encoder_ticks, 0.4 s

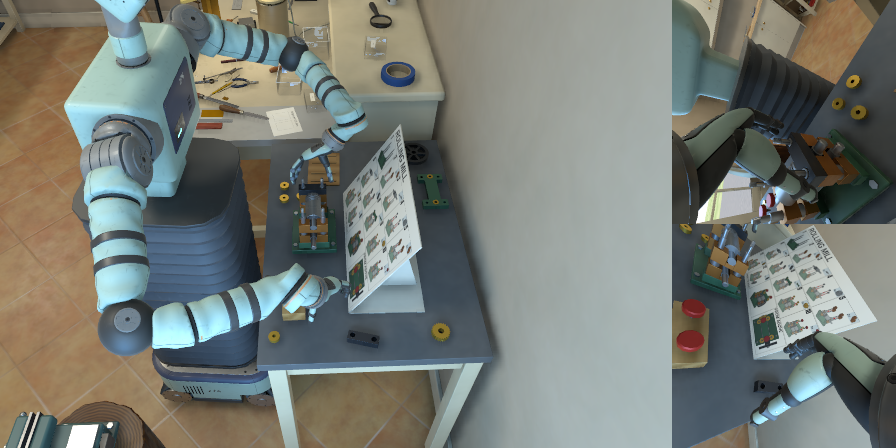R joints 19 72 -32 107 95 -54 -8, 418 -315 150, 0 -3 -100, 66 75 -2, 81, tips 13 -10 103, 18 88 105, 3 89 105. L joints 57 39 -64 90 143 -107 -90, 353 80 152, -1 -32 -95, 100 9 -4, 81, tips 13 11 103, 18 -89 104, 3 -89 106. Torso joints 340. Base. Camera 466 -918 1113, -3 66 -75, 100 5 0
2262,2867,1684,3271,3134,1435,1953,81,13,-10,103,18,88,105,3,89,105,2691,2488,1316,3071,3671,826,1019,81,13,11,103,18,-89,104,3,-89,106,340,0,0,2048

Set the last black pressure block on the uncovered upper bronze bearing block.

2262,2632,1689,3186,2580,1321,2540,81,13,-10,103,18,90,104,3,90,105,2685,2645,1375,3215,3664,1007,1242,81,13,11,103,18,-89,104,4,-90,106,340,0,0,2048
